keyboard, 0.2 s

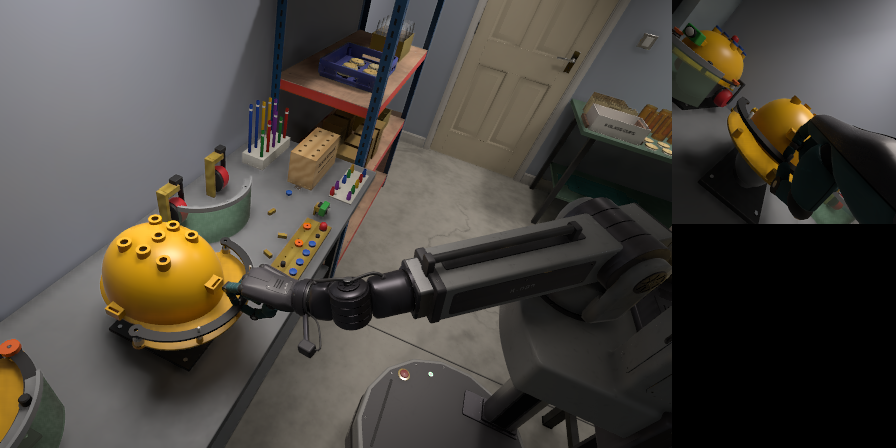R -77 606 429, -49 85 18, -82 -52 25, 0, tips 18 37 102, 18 60 105, 7 32 71, -8 28 67, -17 30 60. Base. Camera 782, 12 65 75, 98 -18 0

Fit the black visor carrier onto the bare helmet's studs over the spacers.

> f4
